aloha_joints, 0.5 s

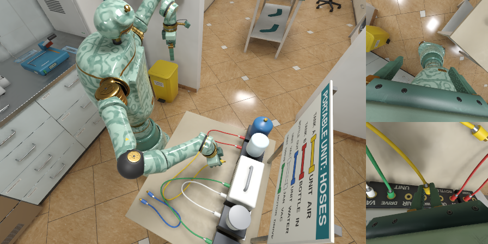R joints 100 69 -115 104 83 -57 56, 520 -389 77, 42 2 -91, -6 100 0, 14. L joints 145 40 -103 131 161 -100 114, 290 138 336, 0 0 -100, 0 -100 0, 110. Torso joints 346. Base. Camera 380 -741 898, -4 58 -81, 100 1 -4
[2.523, 0.704, -1.790, 2.284, 2.808, -1.738, 1.996, 1.00, 1.748, 1.208, -2.008, 1.816, 1.451, -0.988, 0.984, 0.13, 0.346, 0.000, 0.000, 0.000]

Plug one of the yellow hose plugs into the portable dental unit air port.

[2.524, 0.703, -1.790, 2.283, 2.809, -1.738, 1.997, 1.00, 1.756, 1.180, -2.054, 1.782, 1.390, -1.134, 1.550, 0.00, 0.346, 0.000, 0.000, 0.000]
